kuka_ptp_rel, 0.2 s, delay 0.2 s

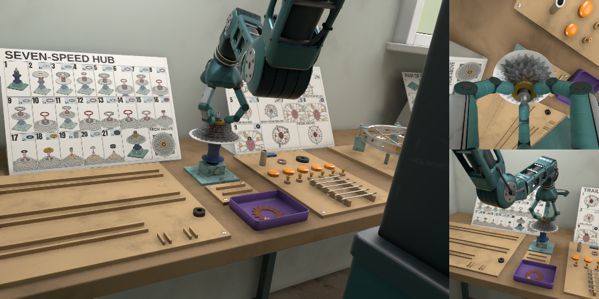R joints 21 27 83 12 -71 162, 562 -163 135, 0 0 -100, -100 5 0, 36, tips 0 -28 136, 22 13 136, -22 13 137. Torso joints 776. Base. Camera -198 317 367, 79 -53 -32, -52 -84 11

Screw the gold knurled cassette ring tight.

PTP_REL {A1 2.12, A2 4.70, A3 -8.34, A4 10.31, A5 -10.38, A6 -23.14}
GRIP(44.4)
